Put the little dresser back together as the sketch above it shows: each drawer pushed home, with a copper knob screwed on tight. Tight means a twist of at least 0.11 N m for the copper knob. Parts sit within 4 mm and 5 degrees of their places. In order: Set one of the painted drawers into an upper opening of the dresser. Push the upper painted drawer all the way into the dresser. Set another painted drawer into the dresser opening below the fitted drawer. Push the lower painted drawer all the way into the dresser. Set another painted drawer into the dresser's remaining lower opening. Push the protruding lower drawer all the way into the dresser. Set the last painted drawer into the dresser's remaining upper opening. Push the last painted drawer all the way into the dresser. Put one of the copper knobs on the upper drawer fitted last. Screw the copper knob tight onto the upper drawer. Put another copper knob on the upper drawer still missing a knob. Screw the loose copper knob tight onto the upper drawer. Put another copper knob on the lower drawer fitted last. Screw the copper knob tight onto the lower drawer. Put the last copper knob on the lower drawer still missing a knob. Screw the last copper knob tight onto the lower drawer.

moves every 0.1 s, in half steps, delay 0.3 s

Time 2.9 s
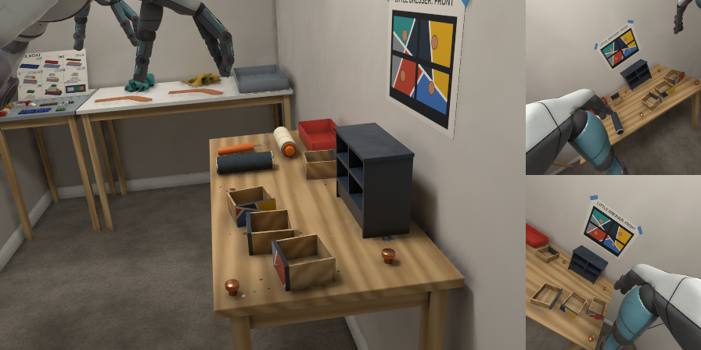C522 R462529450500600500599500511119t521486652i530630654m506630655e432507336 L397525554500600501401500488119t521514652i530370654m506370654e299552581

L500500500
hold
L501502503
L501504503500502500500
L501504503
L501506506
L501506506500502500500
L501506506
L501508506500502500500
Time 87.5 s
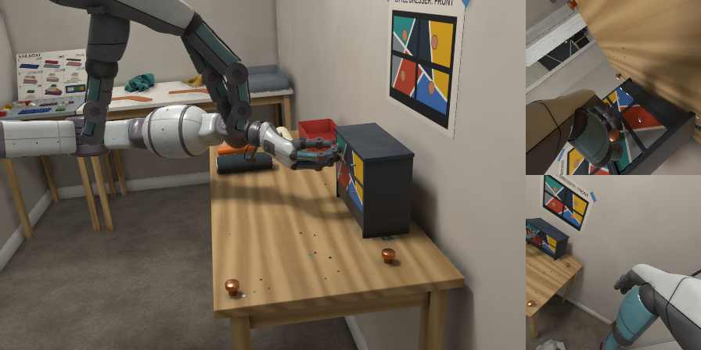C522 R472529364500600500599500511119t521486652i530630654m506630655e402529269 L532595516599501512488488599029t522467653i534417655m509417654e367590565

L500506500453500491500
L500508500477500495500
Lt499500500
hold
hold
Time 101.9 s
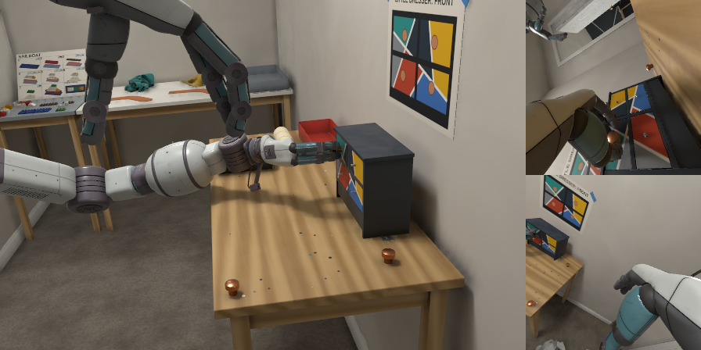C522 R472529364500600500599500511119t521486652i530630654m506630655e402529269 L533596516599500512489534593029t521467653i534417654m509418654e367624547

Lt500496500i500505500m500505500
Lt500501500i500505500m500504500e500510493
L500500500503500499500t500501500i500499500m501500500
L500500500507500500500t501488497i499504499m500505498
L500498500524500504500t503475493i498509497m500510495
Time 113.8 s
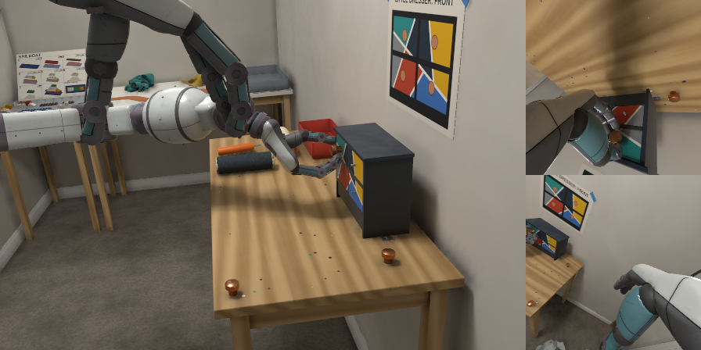C522 R472529364500600501599500511119t521486652i530630654m506630655e402529269 L533595515599500513492426567028t521466653i533418655m509417655e374580563

L500506500431502488500
L501506498433502490500e487614461
L501506498431500488500
L501506498429500487500
L500508500438500488500e499628421
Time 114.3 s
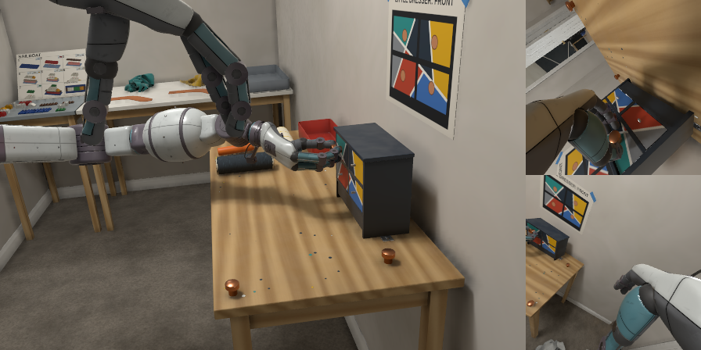C522 R472528364500600501599500511119t521486652i530630654m506630655e402529269 L533595516599502512488487598028t521466653i533418655m509417655e368595562

L500508500467498493500e500574450
L501504498491498496500e501530477
hold
hold
hold
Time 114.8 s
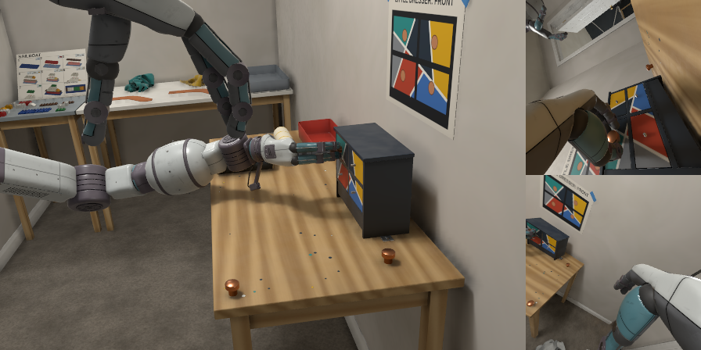C522 R472529364500600500599500511119t521486652i530630654m506630655e402529269 L533596517599501512488534593028t521466653i533418655m509417655e366623548

Lt500499500i500502500m500501500
Lt500495500i500506500m500505500
Le501510491
Lt500495500i500505500m500506500
L500500500503500499500t500495499i500503499m499502499
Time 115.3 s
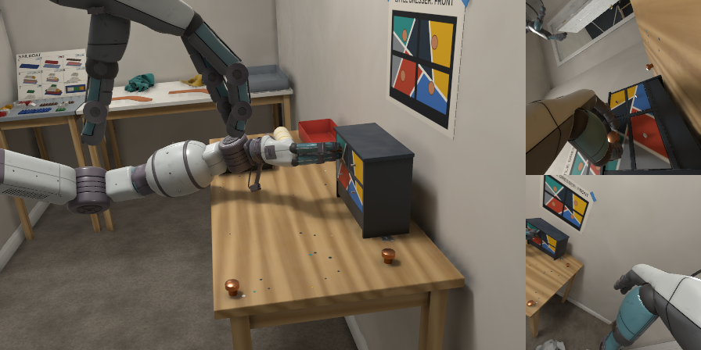C522 R472529364500600500599500511119t521486652i530630654m506630655e402529269 L533596516599500512489534593027t521466653i533419655m509418655e367624547

L501500498507500500500t502483495i499508497m499507496
L501500498522500503500t503473490i498513495m499512494
L501498498539500506500t502476492i498511496m499511495
L501498498557500508500t502481494i499509497m500509497
L501498498568502509500t501480494
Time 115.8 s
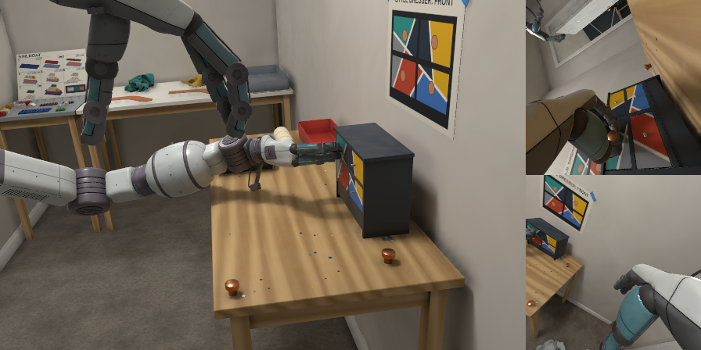C522 R472529364500600500599500511119t521486652i530630654m506630655e402529269 L533596516599500512488531595017t522461653i533425654m509422654e367625546

L501498498573502509500t501480493
L501498498576502512500t501478492i498510497m500509496e516374544
L502498497578500513500t501476491m499510495
L502498497584500514500i498510496
L502500497596500515500m499510496
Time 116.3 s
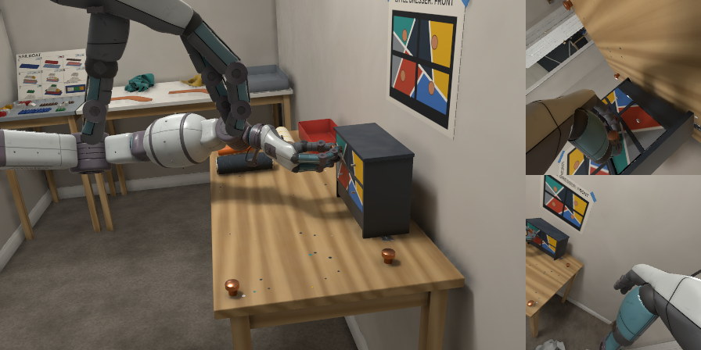C522 R472528364500600500599500511119t521486652i530630654m506630655e402529269 L533595516599499512488476596016t523461653i534425654m509423654e368601560

L503500495606500514500t500475491i498511496
L503500495610500515500t500473490i498512496m500511495
L503500495612498516500
L502500494612496516500e561460466
L503502492610496515500i498511496e560456463
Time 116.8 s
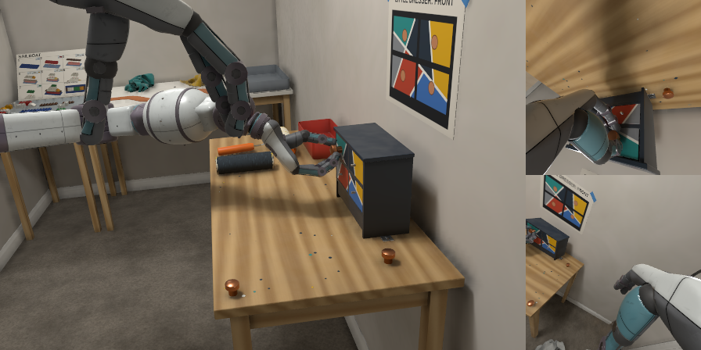C522 R472528364500600500599500511119t521486652i530630654m506630655e402529269 L533595516599499511494411545015t523461653i534426654m508423654e375580563

L503502495601498513500e555458464
L503504495594498514500t500475491m500510496
L503504495597498513500
L502506494604498513500
L503506495611498513500e545480460
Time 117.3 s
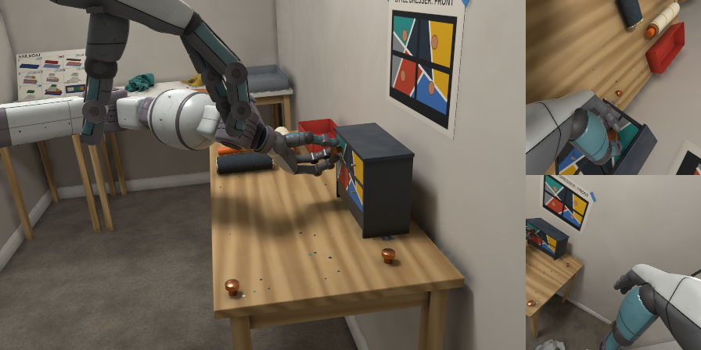C522 R472528364500600500599500511119t521486652i530630654m506630655e402529269 L533594516599499511504412453015t522460652i534426654m509423654e388570556

L502506497613498514500
L502506497613498514500
L502506497611498513500
L501506498580500509500t499476492i498510497
L501506498536500504500
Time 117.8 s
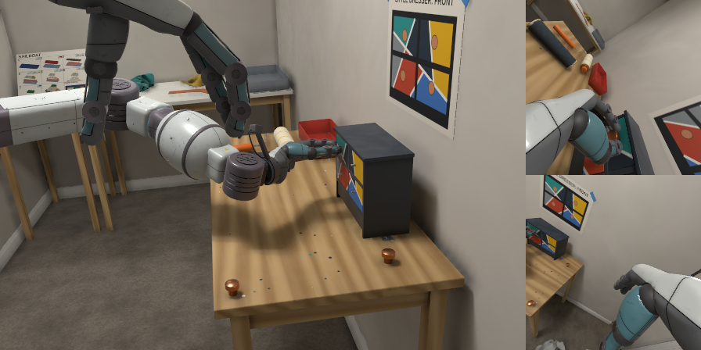C522 R472529364500600500599500511119t521486652i530630654m506630655e402529269 L533595515599500511511488401015t523460652i534426654m509423654e398564547

L503504499509500501500
hold
Lt499480493i498509497m499509496
L501504498497500501500t500491498i499504499m500504499
Lt500501500i500500499m500501500
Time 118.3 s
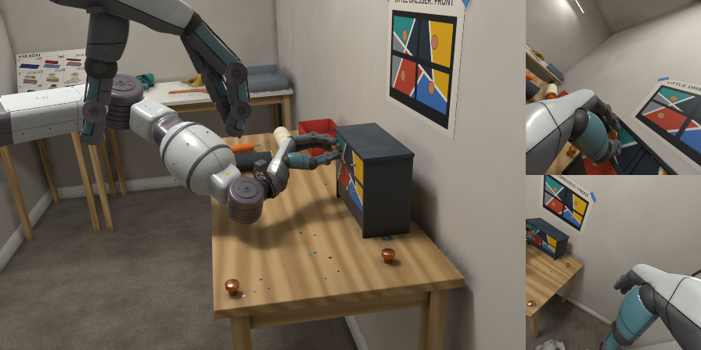C522 R472528364500600500599500511119t521486652i530630654m506630655e402529269 L533595515599499511511534407016t522460653i534425654m509423654e402562544

L502504501493500500500i500499500m501500500
L500504500488500500500t500501500m500499500e500496500
L501504498460500495500i500499500
L501502498424500491500t500501500i500499500m500498500
L500502500402500489500t500503499i500497499m500496499
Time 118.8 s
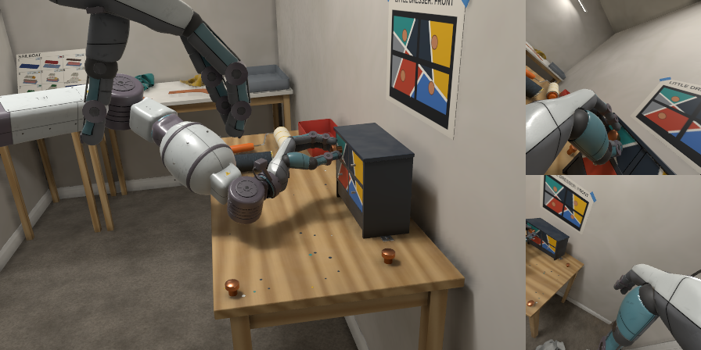C522 R472528364500600500599500511119t521486652i530630654m506630655e402529269 L533595515599499511511531406019t523462653i535424654m509421654e401562544

L499500502398500488500t500503500i499497500e474516526
L500498500398500488500m500499500
L500496500397502490500i499498500
L500496500395502489500t500501500i500499500
L498498503396502487500t499501500i500499500e454514537
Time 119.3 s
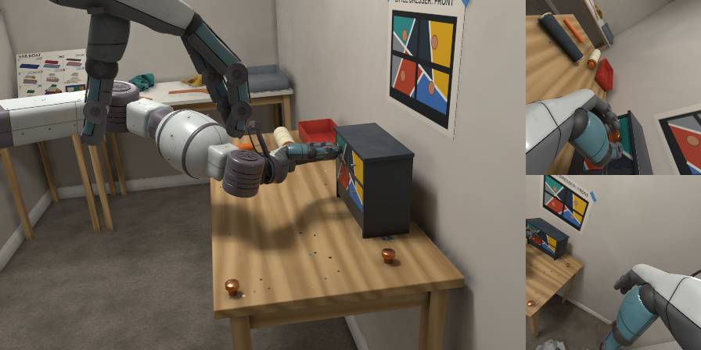C522 R472529364500600500599500511119t521486652i530630654m506630655e402529269 L533595515599499512511459409026t522465653i534419654m509417654e398566547

L499500502398502488500
L499498502398502488500m500499500
L499500502397502490500
L499500504398504488500
L499500504399504487500
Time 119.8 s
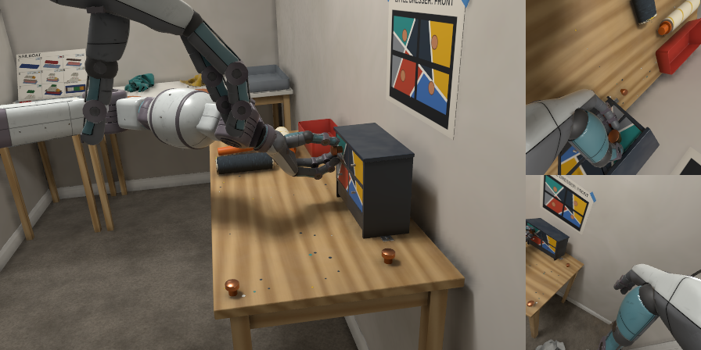C522 R472528364500600501599500511119t521486652i530630654m506630655e402529269 L533595515599499513502402480028t522466653i534418654m509418654e387571556

L499504504399504487500e450534525
L501502503403502487500
L501502503412502488500
L500504500421502489500
L501504503427502488500
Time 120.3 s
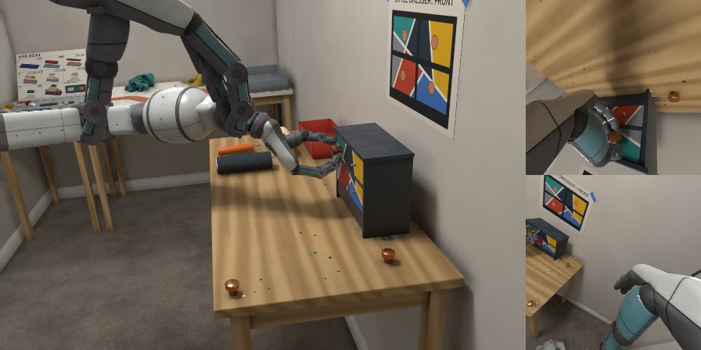C522 R472529364500600500599500511119t521486652i530630654m506630655e402529269 L533595515599501513492426567028t521466653i534418654m509417654e375579563

L502504501431502488500
L501506498433500490500
L501506498431500488500
L501508498429500487500e496646421
L500510500440500489500
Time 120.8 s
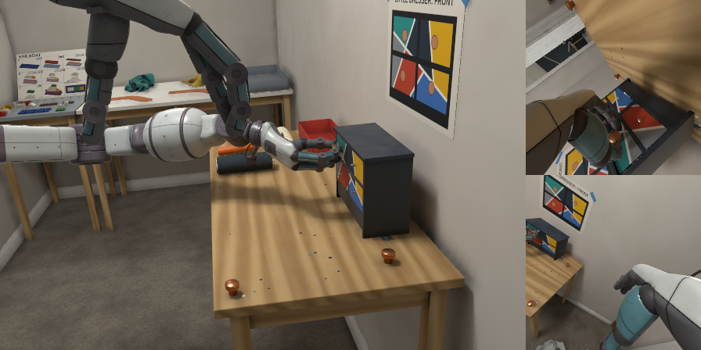C522 R472528364500600500599500511119t521486652i530630654m506630655e402529269 L533595516599502512488487598028t521466653i534418654m509417654e368595562

L500508500467498493500
hold
hold
L501502496501500498500
hold
